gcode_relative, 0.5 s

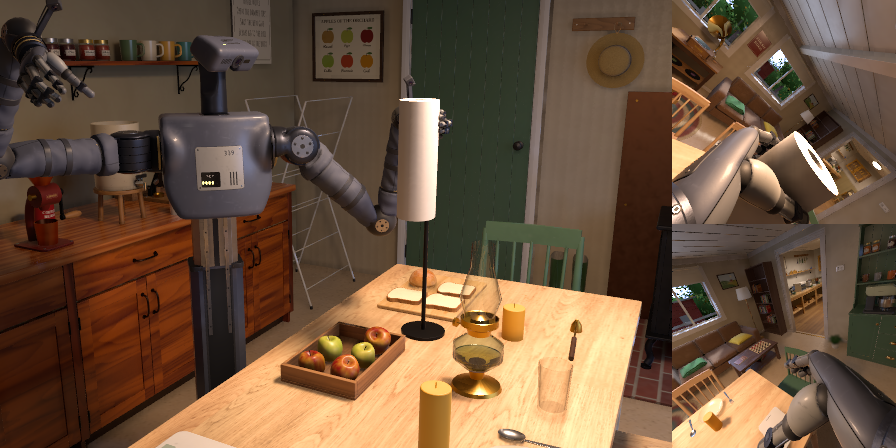R 496 -310 690, 33 69 -64, 92 -38 6, 96, tips 15 -12 123, 21 106 124, 4 106 125, -13 107 122, -28 104 102. L 363 467 610, 76 -65 0, -65 -76 0, 87, tips 15 7 125, 21 -95 126, 4 -95 126, -12 -94 122, -27 -92 108. Camera 1838 -198 746, -93 28 -24, 29 96 0

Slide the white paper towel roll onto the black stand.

T2 G91 G1 X-48.3 Y36.3 Z-0.1 A0.0 B0.0 C0.0 S72.5
